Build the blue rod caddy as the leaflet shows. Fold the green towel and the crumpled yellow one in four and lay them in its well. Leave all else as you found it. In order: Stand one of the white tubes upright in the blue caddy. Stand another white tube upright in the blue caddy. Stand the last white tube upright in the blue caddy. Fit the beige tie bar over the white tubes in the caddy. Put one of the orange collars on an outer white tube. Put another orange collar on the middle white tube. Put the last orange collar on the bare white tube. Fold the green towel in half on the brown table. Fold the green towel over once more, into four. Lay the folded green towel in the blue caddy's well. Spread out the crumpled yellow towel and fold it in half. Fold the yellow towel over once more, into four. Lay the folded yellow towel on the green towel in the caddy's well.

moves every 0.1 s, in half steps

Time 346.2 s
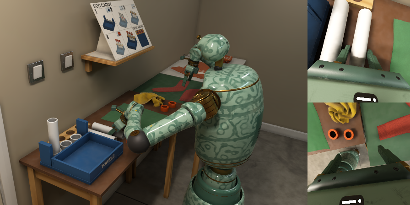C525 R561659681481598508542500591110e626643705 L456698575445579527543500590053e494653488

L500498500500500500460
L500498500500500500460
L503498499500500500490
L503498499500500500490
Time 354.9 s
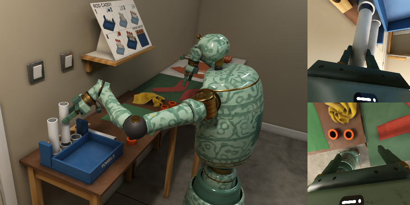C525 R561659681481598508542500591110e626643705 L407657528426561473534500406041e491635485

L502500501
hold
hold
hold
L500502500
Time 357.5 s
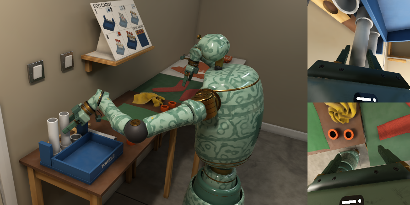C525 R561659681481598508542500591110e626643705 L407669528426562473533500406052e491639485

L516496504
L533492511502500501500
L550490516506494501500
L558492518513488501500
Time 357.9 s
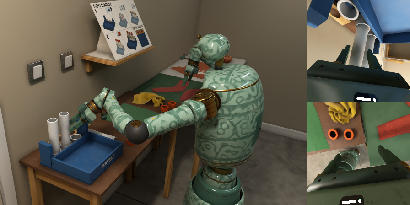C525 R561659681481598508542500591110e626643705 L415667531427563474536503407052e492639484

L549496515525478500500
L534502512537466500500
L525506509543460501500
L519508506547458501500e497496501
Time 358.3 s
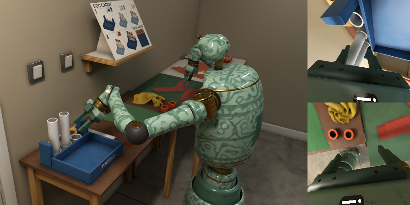C525 R561659681481598508542500591110e626643705 L422668534433569474558528423052e492640484

L518508505547458501500
L518508505547458501500
L517508507547458501500
L517508507547458501500
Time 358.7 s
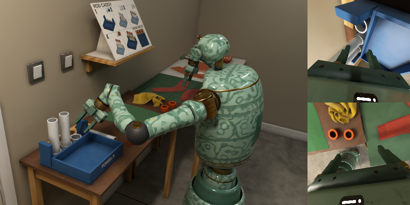C525 R561659681481598508542500591110e626643705 L426670535439577480576550459052e493640483

L520506509546458503500
L526504512546458503500
L530498516547458501500
L534496521547458501503
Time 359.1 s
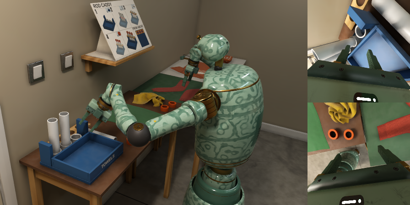C525 R561659681481598508542500591110e626643705 L431670538443581489581558505054e494640481

L535496524547458501500
L535496524547458501500
L538498523547458501500
L540502527547458501500
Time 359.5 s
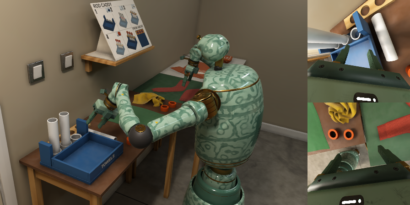C525 R561659681481598508542500591110e626643705 L439670543443582500572549549055e496640478

L549514531547458501500
L558528536546458503500
L561536538545460502500
L559538537543464501500
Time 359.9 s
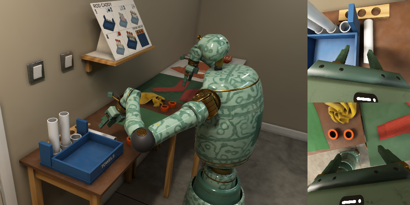C525 R561659681481598508542500591110e626643705 L451676551440580510551528582055e498643476

L545530530534472500500
L531520519521482500500
L516510509510492499500
hold
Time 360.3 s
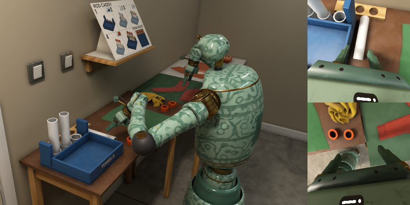C525 R561659681481598508542500591110e626643705 L457680555439578514540516590055e499647476

hold
L500500500500500500500
hold
L495500502500500500497
L483502506
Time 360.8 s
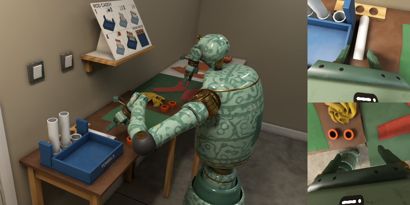C525 R561659681481598508542500591110e626643705 L456680555439578514540515590052e499647476

L467508514
L453520520
L455536519
L470552513
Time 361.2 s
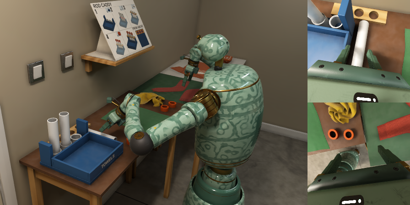C525 R561659681481598508542500591110e626643705 L448685559439578514540515590052e497651481

L485556506
L495552502
L497542501
L497530501
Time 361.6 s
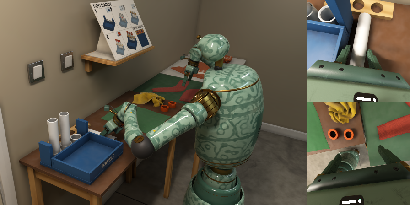C525 R561659681481598508542500591110e626643705 L445696560439578514540516590052e499656482

L500516500
L501506498500498500500
hold
hold
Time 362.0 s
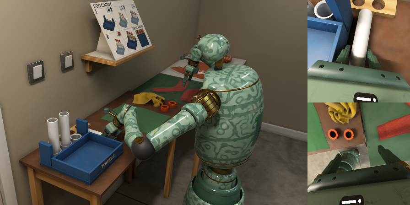C525 R561659681481598508542500591110e626643705 L445698560439578513540515591052e499657483

L500498500500500500460
L500498500499500502460
L500498500499500502460
hold
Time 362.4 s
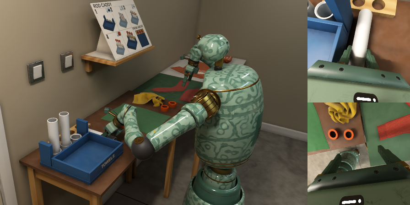C525 R561659681481598508542500591110e626643705 L445698560438578513540516590041e499657483

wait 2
L502496501
L503484499
L501464498498502499500
L499438497491508500500
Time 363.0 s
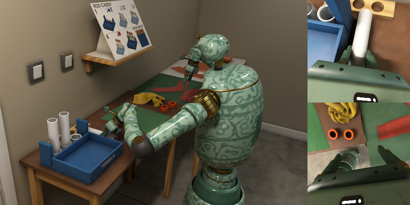C525 R561659681481598508542500591110e626643705 L445695560439578513540516590041e498655483

L499416497482516499500
L498402495473524499500
L496396491464532499500e472442514
L498400487460536498500
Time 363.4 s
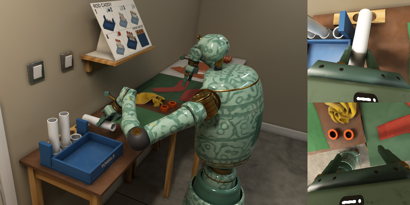C525 R561659681481598508542500591110e626643705 L445675558441581509555532577041e493646485

L499410486458536497500
L502430480457538499500
L505448475454538500500
L506462472455538498500
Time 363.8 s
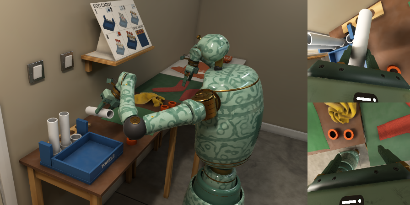C525 R561659681481598508542500591110e626643705 L445660554443582499573551545041e490636487

L509466471455540498500
L509468471455540498500
L507468470455540498500
L507468470454540500500
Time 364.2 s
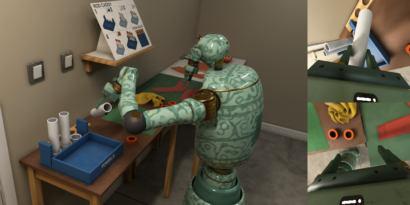C525 R561659681481598508542500591110e626643705 L446653548443581488582558501041e490630486

L507468470454538500500e504470489
L506468472455538498500e506458489
L504468472455538498500e508462486
L493478476455538498500e506476489
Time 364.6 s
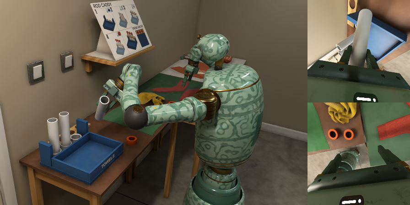C525 R561659681481598508542500591110e626643705 L448646542439576479576550458041e491623484

L478488479455540498500e504498493
L459498484455540498500e499522497
L448504487455540498500
L442510493457538499500
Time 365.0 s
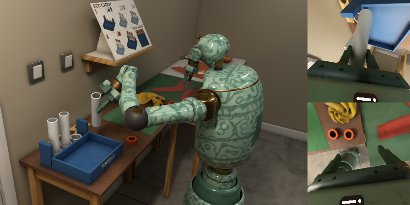C525 R561659681481598508542500591110e626643705 L439646538433570474559528424041e491626484

L437512498459536500500
L431518510465532501500
L426524523474526502500
L429532529483518502500
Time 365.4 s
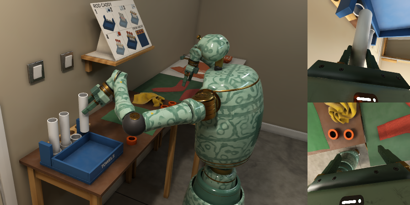C525 R561659681481598509542500591110e626643705 L424650540427563473539505408041e489634489

L441534529488512500500
L462530520
L480520512499502502500
L493508505
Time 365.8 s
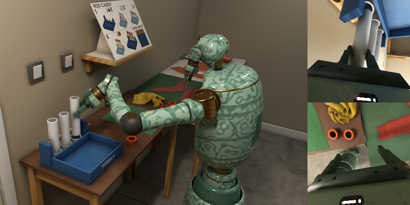C525 R561659681481598508542500591110e626643705 L415656544426561473534500406041e487637495

L499502502
hold
hold
hold
L502502501
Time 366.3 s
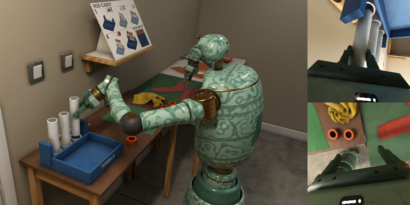C525 R561659681481598508542500591110e626643705 L415657544426561473534500406041e487637495

L502508501501502498500
L500514500
L501518498
L501522498
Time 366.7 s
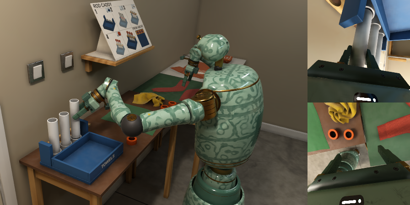C525 R561659681481598508542500591110e626643705 L415661544426562474533500406041e487638495

L500524500
L500532500
L500546500
L497560501
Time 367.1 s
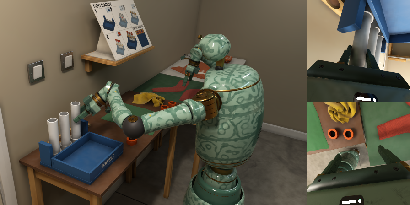C525 R561659681481598508542500591110e626643705 L415666544425561474533501406042e488640494

L495554502
L500530500
L500520500
L500518500
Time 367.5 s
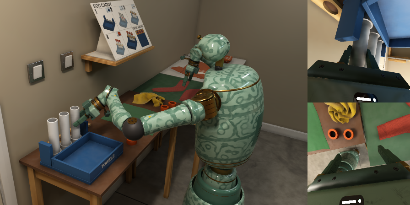C525 R561659681481598508542500591110e626643705 L415669544425561474534500406041e488643494

hold
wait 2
L499510502
L499502502500500496511
L499500502
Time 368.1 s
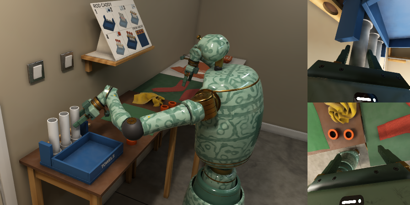C525 R561659681481598508542500591110e626644705 L414670544426562473534500406052e488642494

hold
L503496499
hold
hold
hold
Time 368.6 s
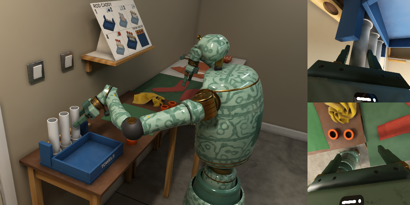C525 R561659681481598508542500591110e626643705 L414670544427563474534500406052e488642495

hold
L516496504
L531492510502500501500
L548484517508498502500
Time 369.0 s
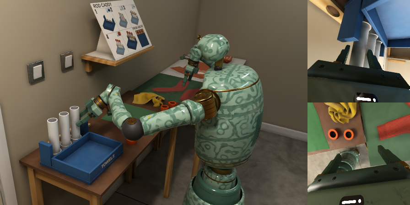C525 R561659681481598508542500591110e626643705 L419668546426562474534501406052e488642494

L557476520516494500500
L549468518530486500500
L532460517544480499500
L512452525549476495500
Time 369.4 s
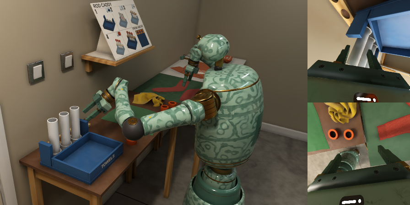C525 R561659681481598508542500591110e626643705 L428661550429568483544524414052e488641492

L494444536548476488500
L482438549545478481500
L481436556543480476500
L496444545539480467500
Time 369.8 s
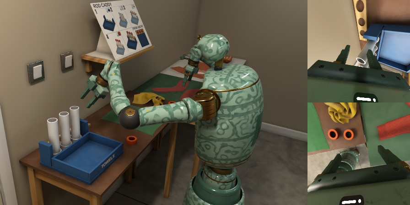C525 R561659681481598508542500591110e626643705 L424648561443582497563541434052e484635502

L517456528535478462500
L536470509529478459500
L548480496526480457500
L541488493519486465500
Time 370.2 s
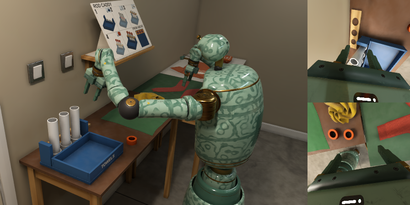C525 R561659681481598508542500591110e626643705 L432642563470595508583531454052e483625505

L528492495513490477500
L515496497
L505498498502500496500
hold
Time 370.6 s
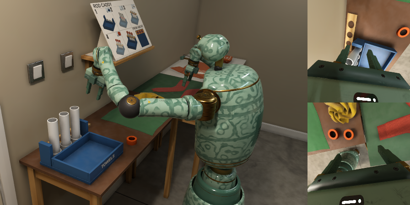C525 R561659681481598508542500591110e626643705 L434641562476597511587526457052e483622503

hold
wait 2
B501500500
B504500500
B508500500
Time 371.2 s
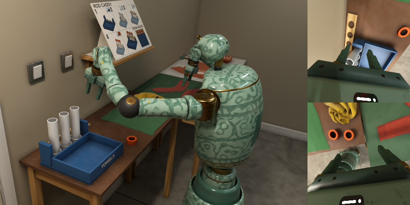C525 R560659681481598509542500591110e625643705 L434641562476596512586526457052e483623504

B512500500
B516500500
B519500500
B522500500
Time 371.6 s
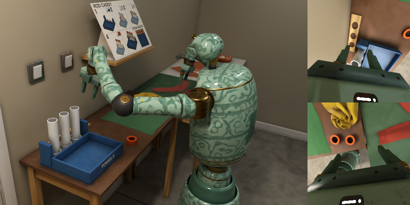C525 R553659684481598508542500591110e619643708 L427641566476597511586526457052e477623506

B523500500
B524500500
B524500500
B523500500
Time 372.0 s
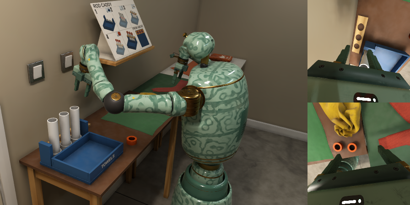C525 R544659689481598508542500591110e610643713 L417641570477597511586526457052e467623511

B522500500
B520500500
B517500500
B513500500
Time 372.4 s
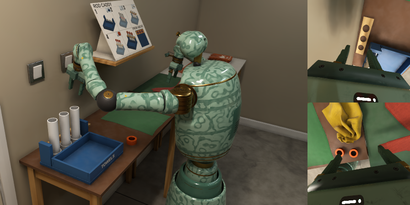C525 R536659692481598508542500591110e602643716 L410641574477597511587526457052e460623514

B509500500
B505500500
hold
hold
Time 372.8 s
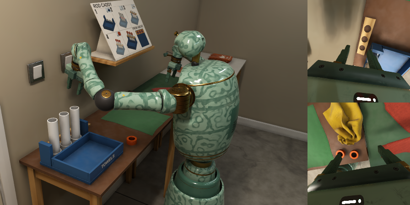C525 R535659693481598508542500591110e600643717 L408641574477597511586526457052e457623516

hold
hold
hold
L497514501498500499500
L494532503497500496504
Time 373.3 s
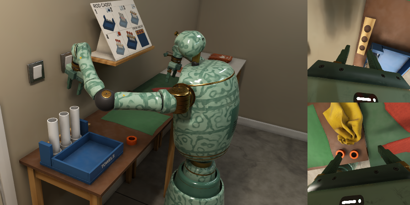C525 R535659693481598508542500591110e600643717 L408642574477597511587526457052e457623516

L490560506497500494500
L484582507496500491511
L484596507497500489500
L487602507495498488506
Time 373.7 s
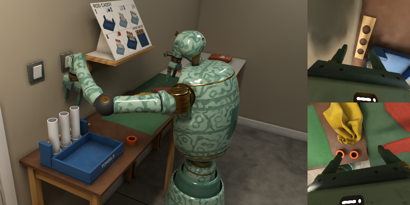C525 R535659693481598508542500591110e600643717 L405659576484598508588518456067e457631519

L494600503494498490500
L499592502494500490500
L500568500496500491500
L500544500
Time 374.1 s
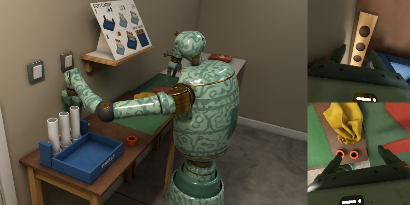C525 R535659693481598508542500591110e600643717 L404679577492600504589509456073e457640523

L500520500
L503504499
L503498499500500500500
hold
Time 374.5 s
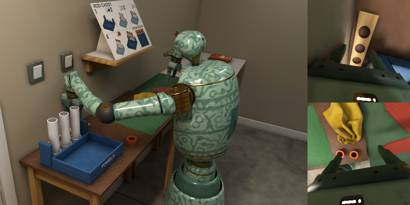C525 R535659693481598508542500591110e600643717 L404681576492600504590509456073e458642523

hold
Le497486496
Le494466490
L500498500e493456487
